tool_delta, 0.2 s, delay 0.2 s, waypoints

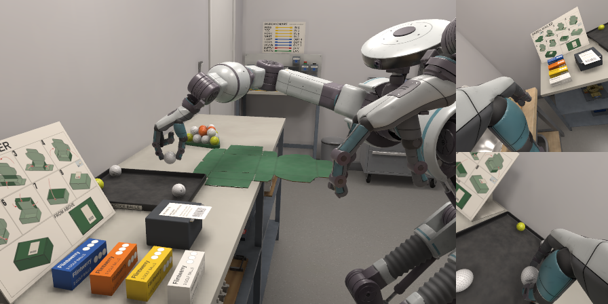R -196 386 1310, 0 100 -1, -100 0 4, 21, tips 21 29 153, 23 86 155, 9 55 79. L 243 216 601, 0 100 0, 98 0 17, 119, tips 21 14 152, 30 -130 154, 6 -130 154. Base. Camera 494, 0 28 96, 100 -1 0

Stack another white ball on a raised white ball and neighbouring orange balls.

R394485485500499511485t502512498i501489498m500500500 L500500500500500500500 B499500500
